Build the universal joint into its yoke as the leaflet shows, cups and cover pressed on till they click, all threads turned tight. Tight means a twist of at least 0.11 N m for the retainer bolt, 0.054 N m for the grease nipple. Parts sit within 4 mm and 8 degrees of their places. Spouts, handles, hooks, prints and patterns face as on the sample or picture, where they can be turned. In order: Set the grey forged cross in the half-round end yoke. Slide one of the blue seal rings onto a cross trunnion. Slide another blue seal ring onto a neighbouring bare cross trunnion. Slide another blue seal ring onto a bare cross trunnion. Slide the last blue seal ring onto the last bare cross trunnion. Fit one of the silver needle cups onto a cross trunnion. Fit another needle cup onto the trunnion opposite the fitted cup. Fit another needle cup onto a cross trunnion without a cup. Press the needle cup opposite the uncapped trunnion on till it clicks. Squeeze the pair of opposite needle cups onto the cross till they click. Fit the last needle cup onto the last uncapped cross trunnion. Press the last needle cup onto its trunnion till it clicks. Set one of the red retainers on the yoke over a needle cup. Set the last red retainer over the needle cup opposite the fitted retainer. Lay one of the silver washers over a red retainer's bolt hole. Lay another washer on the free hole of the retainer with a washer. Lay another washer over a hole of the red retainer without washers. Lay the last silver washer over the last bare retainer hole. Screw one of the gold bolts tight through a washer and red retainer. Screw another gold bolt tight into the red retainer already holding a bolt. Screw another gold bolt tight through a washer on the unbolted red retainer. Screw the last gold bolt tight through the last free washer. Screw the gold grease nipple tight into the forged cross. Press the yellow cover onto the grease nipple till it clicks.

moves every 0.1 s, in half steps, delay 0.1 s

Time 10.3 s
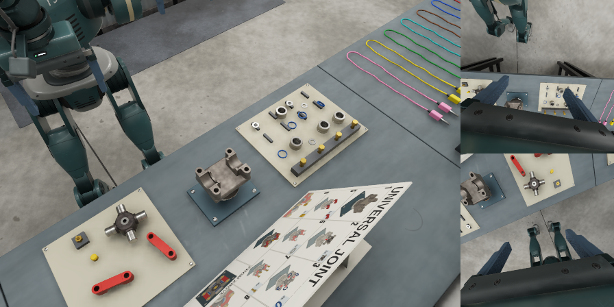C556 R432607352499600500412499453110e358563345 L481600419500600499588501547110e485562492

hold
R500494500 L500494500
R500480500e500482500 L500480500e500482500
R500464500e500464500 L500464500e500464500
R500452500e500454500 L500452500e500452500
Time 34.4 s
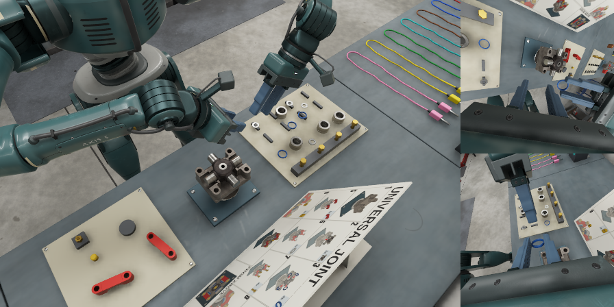C556 R508630359555572543555507417026e406596314 L526637371458584466434446448036e557586464

R476476472527554542500e494450502 L570568562520500475500
R470476466529562546500 L568570562520500475500e498504528
R466480462529568548500 L566570562520500475500e499504524
R464484462529572550500 L566568562520500475500e499506522
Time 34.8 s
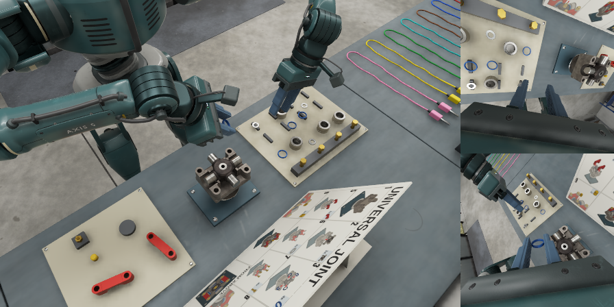C556 R503626352547581536510536407026e404586314 L540652384473594479426466442036e556588470

R462490460527576548500 L566570562520500475500e499510518
R463496458523578546500 L568568560520500473500e499512516
R463504458519578543500 L565562558518500475500e499510512
R465514458517580541500 L561554556517500477500e499508510
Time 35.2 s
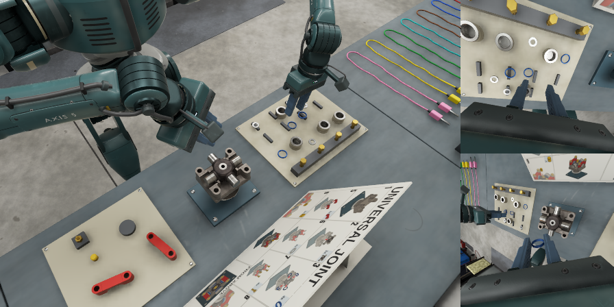C556 R495625343535590527448543426026e401577315 L554666397491599492422488439036e556590473

R468524462516582539500 L549542545513500483500e500508508
R472536466514584537500 L534526530509500487500e500506506
R480542471510584535500 L521512517504500492500e498500502
R485548477508586531500 L507506508e500500498
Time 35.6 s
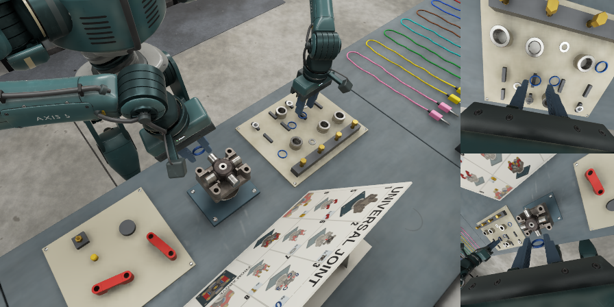C556 R489631336523596518407527474026e402573317 L561672404500600499421500438036e556591475

R489552483504588528500
R493550490500588528500
R496558494498588526500
R500552494497588524500
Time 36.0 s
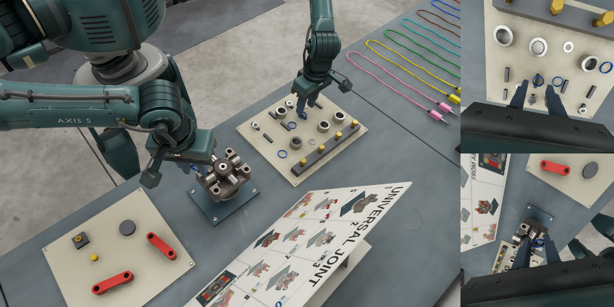C556 R488642333511599508407508535026e409570319 L562672404500600499421500438036e556591475

R500548496495584520500e547492521
R500542498493574516500e545492523
R502534500495554512500e533498516
R504524502498526506500e524504507
